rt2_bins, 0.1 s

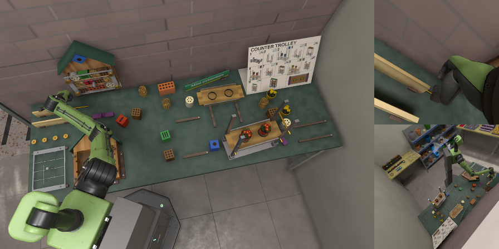R 572 -509 76, -2 -3 -100, 49 -87 1, 9, tips 17 30 106, 18 64 107, 6 43 74, -10 40 66. Base. Camera -309 -98 1381, 13 -36 -92, -94 -33 -1

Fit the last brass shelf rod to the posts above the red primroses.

0 127 127 125 129 128 125 231 128 128 128 128 128 128 128 128 128 128 128 128 128 128 128
